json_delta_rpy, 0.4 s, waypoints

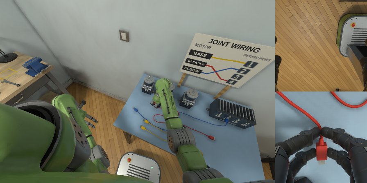R 534 -20 41, 0 1 -100, -78 63 0, 0, tips 19 -7 147, 18 7 147, -18 14 146, -18 -13 146. L 254 432 85, 0 0 -100, 0 -100 0, 126, tips 18 74 147, 18 -74 147, -18 -74 147, -18 74 147. Base. Camera 103 21 776, 57 16 -81, 26 -96 0

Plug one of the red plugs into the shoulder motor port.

{"right": {"position": {"x": -3.2, "y": -14.5, "z": 14.2}, "rotation": {"roll": -0.1, "pitch": 0.0, "yaw": -28.1}, "thumb": {"thumb_x": -0.1, "thumb_y": 29.8, "thumb_z": -19.6}, "index": {"index_x": 0.0, "index_y": -41.0, "index_z": -30.6}, "middle": {"middle_x": 0.0, "middle_y": -38.3, "middle_z": -24.4}, "ring": {"ring_x": 0.0, "ring_y": 37.5, "ring_z": -24.1}}, "left": {"position": {"x": 0.1, "y": 0.0, "z": -0.1}, "rotation": {"roll": 0.1, "pitch": 0.0, "yaw": 0.0}}}
